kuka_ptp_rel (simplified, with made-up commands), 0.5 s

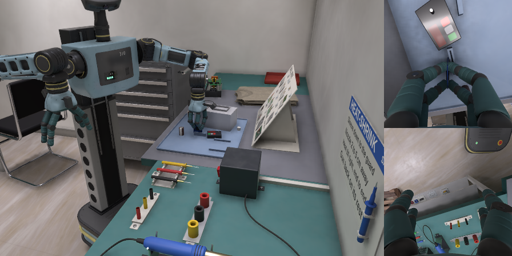R joints 14 100 -2 111 -76 97 111, 380 -425 219, 0 0 -100, 0 100 0, 112, tips 19 -66 131, 19 66 131, -19 66 131, -19 -66 131. L joints 72 43 -82 103 77 -88 155, 459 151 44, -1 -1 -100, 10 -100 1, 0, tips 18 5 130, 19 -6 131, -19 -6 130, -19 5 130. Torso joints 656. Base. Camera 1188 -839 602, -55 72 -42, 80 60 -2

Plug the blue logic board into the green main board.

R: PTP_REL {A1 0.18, A2 0.00, A3 -0.14, A4 0.07, A5 0.01, A6 0.02, A7 0.04}
L: PTP_REL {A1 4.55, A2 5.30, A3 4.95, A4 5.93, A5 6.19, A6 -6.81, A7 0.82}
